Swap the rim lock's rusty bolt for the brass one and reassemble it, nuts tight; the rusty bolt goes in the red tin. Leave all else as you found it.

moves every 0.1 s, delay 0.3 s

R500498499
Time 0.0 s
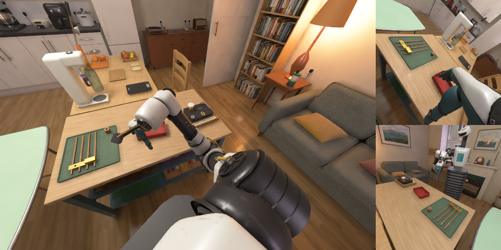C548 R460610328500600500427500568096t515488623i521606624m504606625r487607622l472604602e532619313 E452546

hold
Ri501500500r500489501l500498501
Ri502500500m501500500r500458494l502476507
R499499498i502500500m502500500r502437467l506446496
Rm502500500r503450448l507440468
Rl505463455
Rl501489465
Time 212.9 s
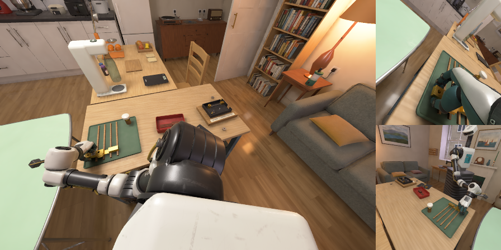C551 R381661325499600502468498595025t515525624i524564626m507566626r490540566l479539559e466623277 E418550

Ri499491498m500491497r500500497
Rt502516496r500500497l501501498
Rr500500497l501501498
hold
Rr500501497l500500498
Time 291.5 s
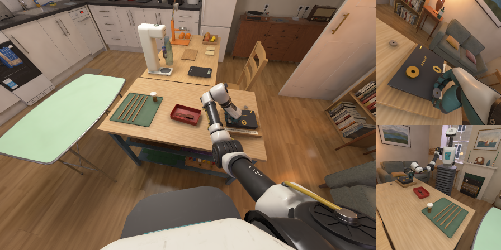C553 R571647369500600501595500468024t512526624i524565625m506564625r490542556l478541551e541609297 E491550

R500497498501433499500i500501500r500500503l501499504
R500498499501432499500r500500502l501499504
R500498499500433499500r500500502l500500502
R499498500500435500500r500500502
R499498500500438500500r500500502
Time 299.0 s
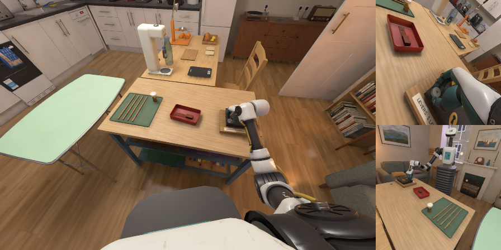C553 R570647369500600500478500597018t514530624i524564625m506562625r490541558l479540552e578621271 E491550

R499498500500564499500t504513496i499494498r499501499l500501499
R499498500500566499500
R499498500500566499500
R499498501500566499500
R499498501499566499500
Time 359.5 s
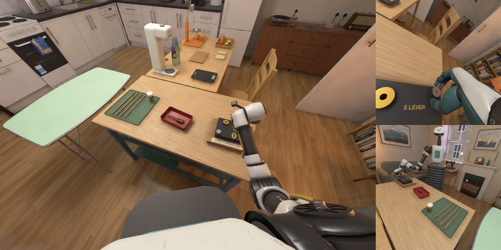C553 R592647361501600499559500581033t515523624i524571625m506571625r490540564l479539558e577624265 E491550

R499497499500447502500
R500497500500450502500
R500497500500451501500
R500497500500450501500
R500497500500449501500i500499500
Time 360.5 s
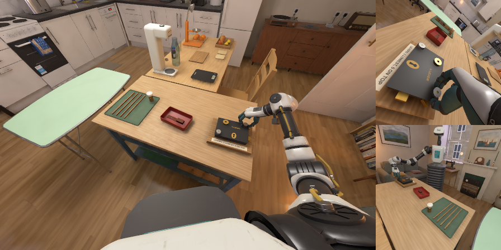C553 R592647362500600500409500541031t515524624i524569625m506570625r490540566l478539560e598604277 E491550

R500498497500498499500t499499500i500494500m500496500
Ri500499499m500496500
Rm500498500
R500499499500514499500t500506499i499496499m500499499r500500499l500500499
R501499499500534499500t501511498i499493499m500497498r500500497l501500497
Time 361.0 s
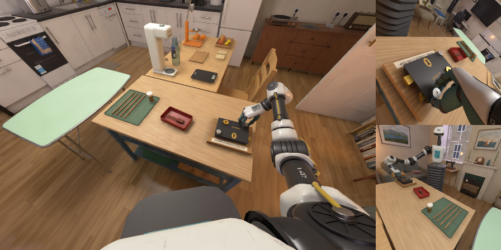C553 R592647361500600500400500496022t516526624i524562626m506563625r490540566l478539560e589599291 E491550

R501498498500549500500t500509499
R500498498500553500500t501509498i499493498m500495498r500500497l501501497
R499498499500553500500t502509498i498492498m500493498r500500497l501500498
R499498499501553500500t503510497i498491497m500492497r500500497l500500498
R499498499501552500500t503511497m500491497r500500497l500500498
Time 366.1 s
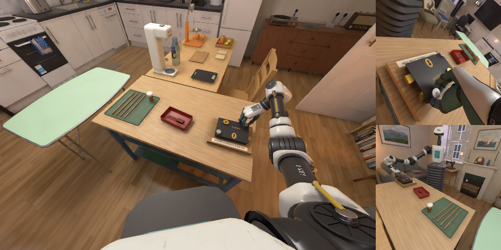C553 R591647361499600500400499490021t515525624i524562626m506560626r490540566l479539560e587597294 E491550

R500498498r500500497l501501497
R500498498500504500500i498489497r500500497l501500498
R500498498500521499500i498489496r500500497l500500498
R501498498501539499500r500500497l500500498
R501498498501551499500
R500498498501553500500m499491496r500501497l500501498
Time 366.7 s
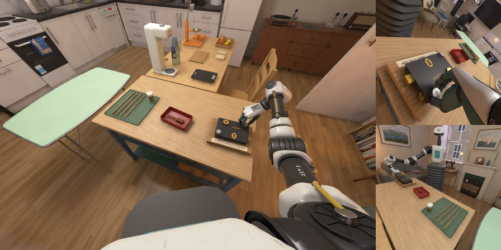C553 R592647361500600500400500492018t515528624i524561626m506561625r490540562l479540556e587598293 E491550

R500498498500552501500
R499498498501551501500
R499498498501551500500t504516495i498488496r499501499l500501499
R498498498501549500500
R499498498501535500500
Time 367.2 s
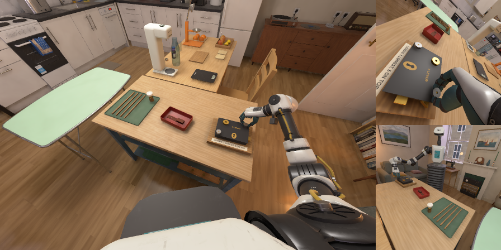C553 R592647362501600499421501562018t514529624i524562626m506562626r491540558l479540553e601605271 E491550

Rr500502499l500501499
hold
hold
hold
R498498498500512500500
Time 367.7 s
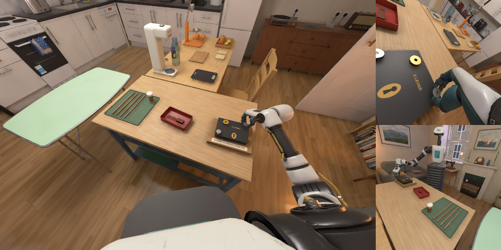C553 R592647362500600500473500596018t514529624i524562626m505562625r490542556l478542551e602610259 E491550

R498498498500524500500
R498498498500531500500
R498498498500530500500t505516495
R498497498500521500500
hold
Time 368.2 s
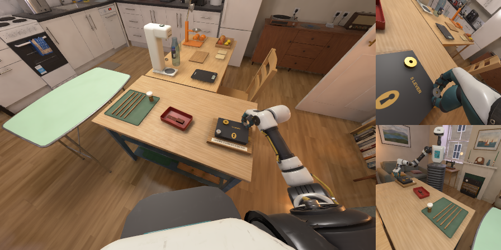C553 R592647362500600500491500600018t514529624i524562626m505562625r490543556l478542551e599612258 E491550

hold
hold
hold
R498498498500512500500
R498498498500523500500
R498498498500530500500
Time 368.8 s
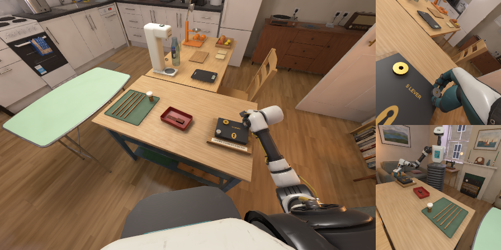C553 R592647361500600500515500599018t515529624i525562626m505562625r490543556l478542551e592618259 E491550

R498498499500530500500
R498498499500521500500
hold
R498497498
hold
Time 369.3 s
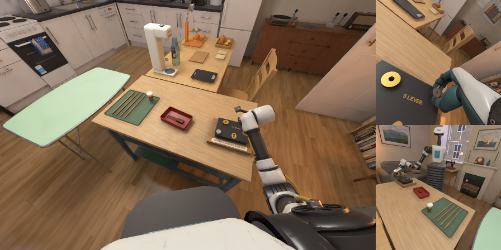C553 R592647361500600500546500589018t515529624i525562626m505561625r490543556l478542551e582622262 E491550

hold
R498498498499512500500
R498498498500523500500
R498498499500531500500t506516496i497487496
R498498499500530500500
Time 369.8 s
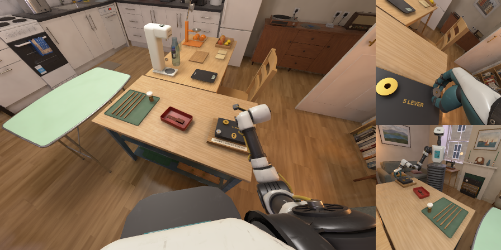C553 R592647361500600500554500584018t514529624i525562626m506562625r490543556l478542551e579623263 E491550

R498497499500521500500
hold
hold
hold
hold
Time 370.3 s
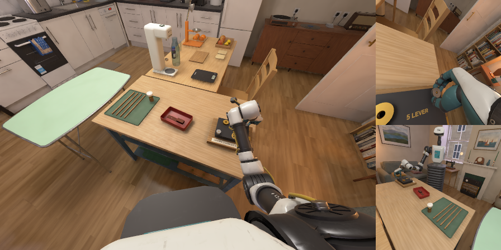C553 R592647361500600500582500557018t514528624i524561626m506562625r490543556l478542551e569624270 E491550

R498498498500513500500
R498498498500524500500
R498498499499531500500
R498498499499530500500
R498498498500521500500t509517495
R498498497500510500500
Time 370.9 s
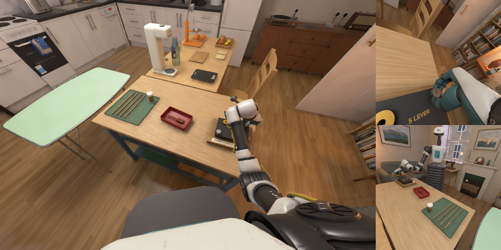C553 R592647361500600500590500544018t514529624i524561626m506562625r490543556l478542551e565624273 E491550

Rt505516495i498490496m500488495
hold
hold
R498498497500513500500
R498498497500524500500
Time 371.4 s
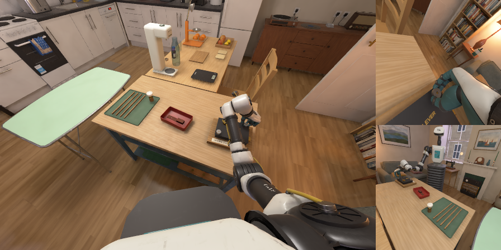C553 R592647361500600500598500518017t516529624i524560626m506563626r490543556l478542551e560621279 E491550

R498498497499531500500
R498498497499531500500
R498498496499522500500
hold
R498498496500503500500t509516495i497491497m499487494
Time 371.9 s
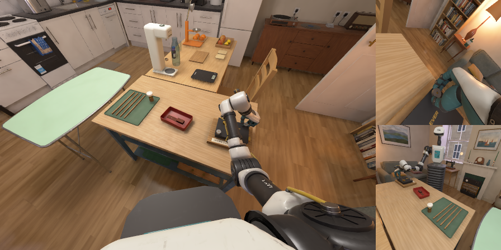C553 R592647362500600500600500495017t514529624i525559625m506564626r490543556l478542551e558618285 E491550

hold
hold
Rt508512497i497493498m500491497
Rt503504499i499497499m500497499
Rt500499500i500501500m500501500
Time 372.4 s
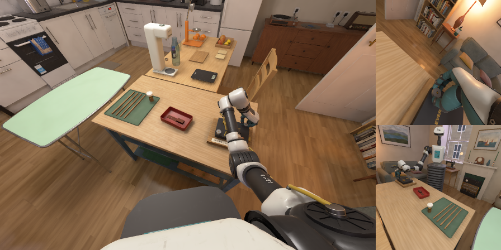C553 R592647361500600500597500477017t513530624i525559625m506563625r490543556l478542551e557616288 E491550

R498498497500497500500t500497500i500503500m500503500
R499498498500477500500t500495500i500504500m500505500
R499499498500454500500t501493500i500510499m500507499r500498504l501498502
R500499498500439500500t501496500i499510499m500505500r500499504l500499503
R499498499500434500500t501499500i498506499r500498507l501498505
R499497500500434500500t501501500i498500500m501500500l500499503
R499498500500434500500r500500503l501498503
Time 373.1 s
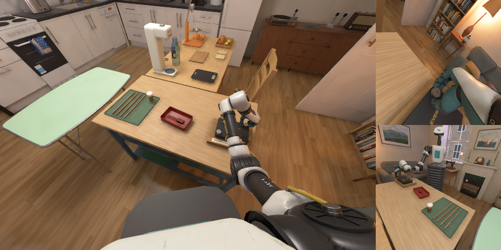C553 R592647361500600500600500494026t513525624i526565626m506567626r490543556l478542551e559620282 E491550

R499498500501436500500r500500502l501499503
R498498499501438501500r500500502
R498497499500442501500l500500502
R498497499500445501500r500500501
R499497500500447501500
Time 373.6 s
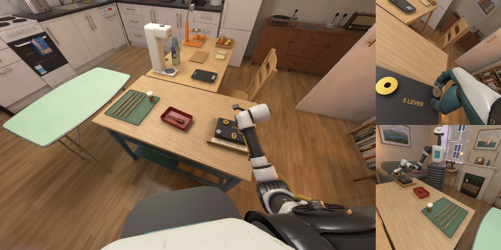C553 R592647362501600499544500590033t514523624i524571625m507571625r490541564l479539557e582622263 E491550

R499498500500448502500
R499497500500449502500
R499497500500449501500
R499497500500449501500
R499498500500447501500t500504500i500496500m500495500
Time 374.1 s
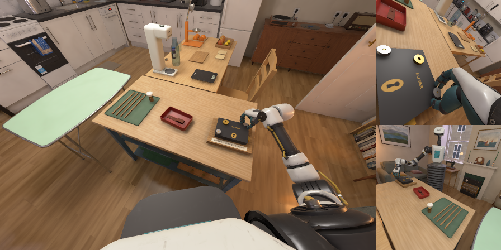C553 R592647361501600499456501590033t515523624i524571625m507571625r490540566l479539559e603608262 E491550

R499498500500446501500
R499498500500446500500t500504500i500495500m500495500
R498497499500461500500t500504500i500495500m500495500
Rt500504500i500495500m500495500
R499497497500495499500t500499500i500495500m500501500
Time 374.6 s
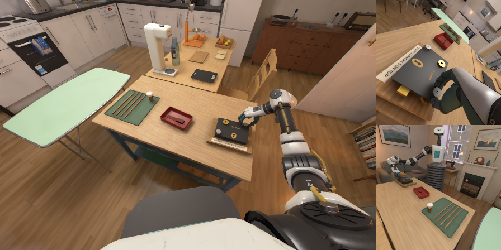C553 R592647362500600500403500525026t515526624i524568625m507567625r490540566l479539559e595602282 E491550

Rt500501500i500499500m500499500
Rt501507498i499498499m500496498
Rt501512497i499497499m499494498r500500497l500501498
Rt501513497i499496499m499493498l501500497
Ri499495499m499493498r500500497l501501497
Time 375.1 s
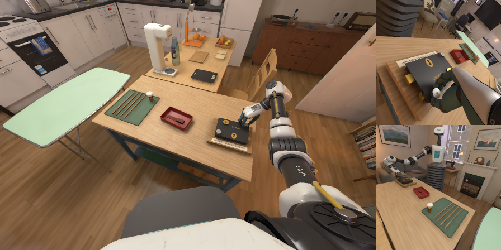C553 R592647361500600500400500491022t515526625i524563626m507564626r490540566l479539559e587598293 E491550

Rr500500497l501501498
R499498499500507500500i499495498r500500497l500500498
R500499499500525500500r500500497l500500498
R500498499500535500500t501513496m500493497r500500497l500500498
R499498498500527500500t502514496i499494498m500492497l500501498
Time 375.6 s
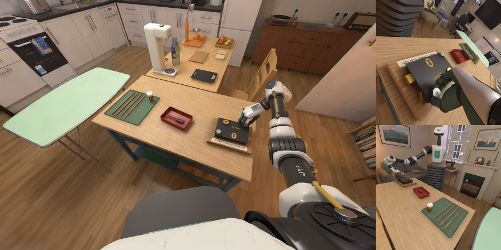C553 R592647361500600500400500491019t515529624i524562625m506563626r490541562l479540556e587598294 E491550

Rt505515496i499493498m500491496r500501498l500501498
Rt507516496m500489496
Ri498494498r499501498l500501499
Rt508516495l500501499
hold
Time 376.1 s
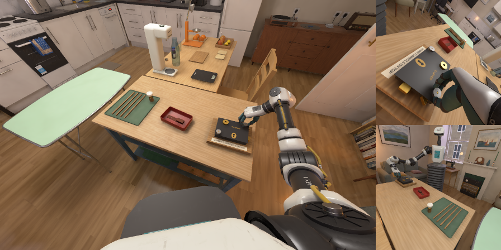C553 R591647361500600499403501525018t511530624i524561625m506564626r490541558l479540552e594602283 E491550

Rt509517495r500502499
hold
R499498500501501500500
R499498500501510500500
R499498499500521500500
R499498499500530500500t510517495i498492498m499491496
R499498498500531500500
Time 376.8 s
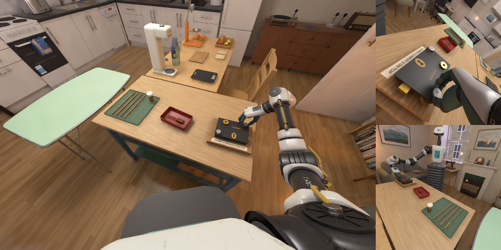C553 R592647361500600499403500525018t511530624i524561625m506563626r490543556l478542551e595602283 E491550

R499498497500523500500
R498498497
R498498498500504500500t514516495i498492497
hold
hold
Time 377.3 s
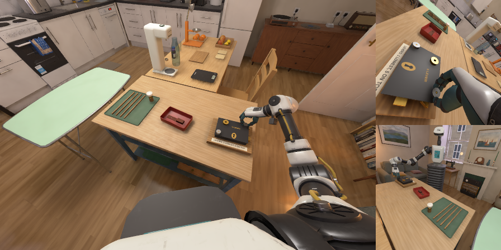C553 R591647362500600500420500560017t510530624i524562625m505562625r490543556l478542551e601605271 E491550

Rt513514496i498493498m500493497
Rt505506499i499497499m500497499
Rt500499500i500501500m500501500
Rt500497500i500503500m500503500
R499498497t501495500i500505500m500505500
Rt504491500i500510500m500510499r500498504l501498502
Rt505492501i500508500m501509500r500499503l501497503
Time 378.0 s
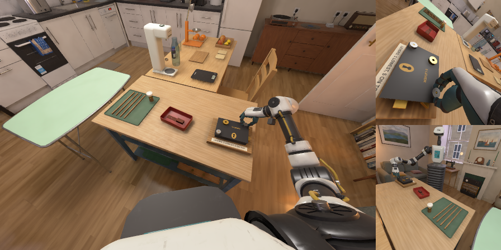C553 R591647362500600500422500562018t509530623i524562625m505562625r490543556l478542551e601605270 E491550

Rt505496501m501505500r500498507l500499504
Rt503500500l500499504
Rr500500504
Rt501501500r500500502
Rr500500502l501500502
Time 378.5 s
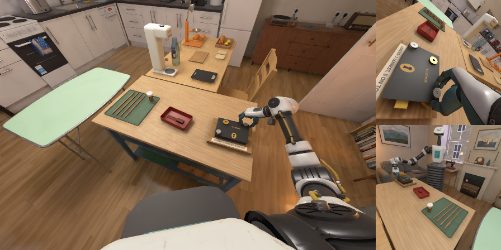C553 R592647361500600500422500563039t513519624i524573625m506573625r490541560l479539554e602605270 E491550

hold
Rr500500502
Rl500500501
Rl500500501
R498498499
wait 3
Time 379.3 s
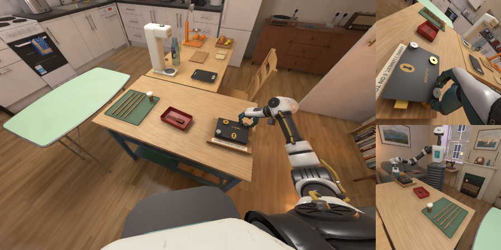C553 R592647361500600500422500563037t515521624i524573625m506573625r490541566l479539559e602605270 E491550

R499488499
R499478499
R500472499
R500475499
R499484499
R499492499
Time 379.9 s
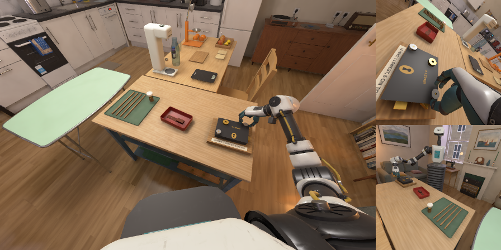C553 R591643362500600500422500563037t515521624i524573625m506573625r490541566l479539559e603604270 E491550

R499497499
hold
hold
B501502500
B503507498
B507515496
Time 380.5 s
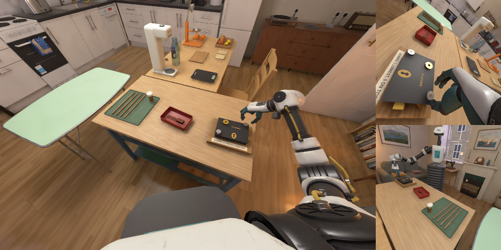C553 R591637362500600500422500563037t515521624i524573625m506573625r490541566l479539559e605601270 E491550

B511524494
B515532493
B519540491
B522546490
B525552488
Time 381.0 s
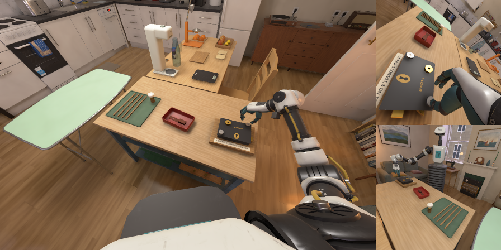C553 R590637362500600500422500563037t515521624i524573625m506573625r490541566l479539559e605601271 E491550

B527557487
B529561486
B530564486
B531566485
B532567485
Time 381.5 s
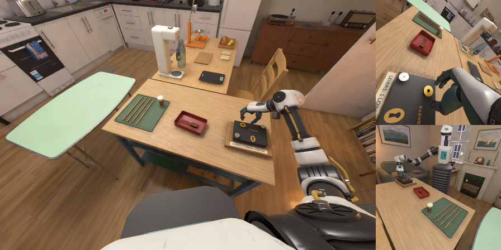C553 R591637362500600500422500563037t515521624i524573625m506573625r490541566l479539559e607601270 E491550

B532567485
B532566485
B530562485
B529560486
B526556487
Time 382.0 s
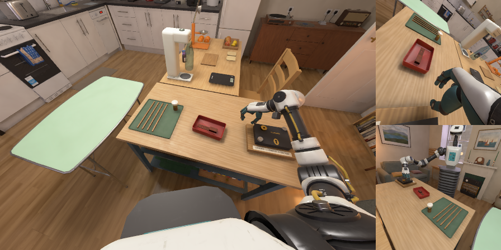C553 R591637362500600500422500563037t515521624i524573625m506573625r490541566l479539559e609601270 E491550

B524551489
B521544490
B517536492
B514530493
B510522495
